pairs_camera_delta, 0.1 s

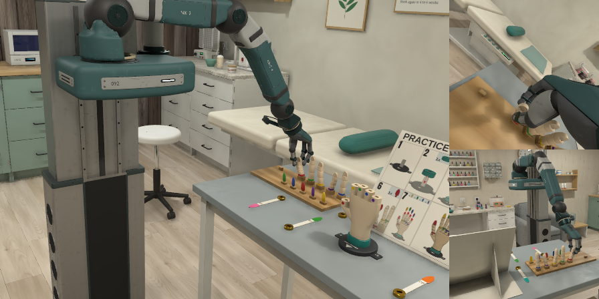R 260 42 1575, -5 95 31, 82 -13 55, 17, tips 16 30 125, 21 63 125, 4 63 126. Base. Camera 587, 5 -95 -31

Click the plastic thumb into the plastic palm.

position x=+0 y=+0 z=+0 grip=-15 thumb thumb_x=+0 thumb_y=+3 thumb_z=-1 index index_x=-1 index_y=-4 index_z=-1 middle middle_x=+0 middle_y=+0 middle_z=+0 | base forward=+0 left=+0 turn_left=+0.0
